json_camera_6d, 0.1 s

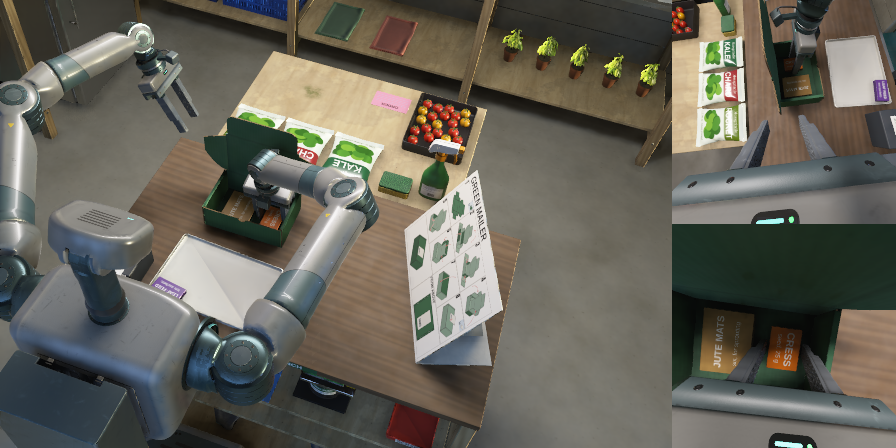R -179 -19 1935, -1 48 88, 94 29 -15, 64. L -398 -279 1833, 36 69 63, -30 73 -62, 55. Base. Camera 1529, 7 -62 -78
{"right": {"position": [-0.179, -0.019, 1.935], "rotation": [0.328, -0.826, 0.458, 0.945, 0.292, -0.150], "gripper": 0.064}, "left": {"position": [-0.398, -0.279, 1.833], "rotation": [0.883, -0.029, -0.468, -0.303, 0.726, -0.617], "gripper": 0.055}, "base": [0.000, 0.000, 0.000]}

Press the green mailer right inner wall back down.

{"right": {"position": [-0.179, -0.018, 1.936], "rotation": [0.327, -0.827, 0.457, 0.945, 0.291, -0.150], "gripper": 0.064}, "left": {"position": [-0.398, -0.278, 1.833], "rotation": [0.884, -0.029, -0.468, -0.303, 0.726, -0.617], "gripper": 0.055}, "base": [0.000, 0.000, 0.000]}
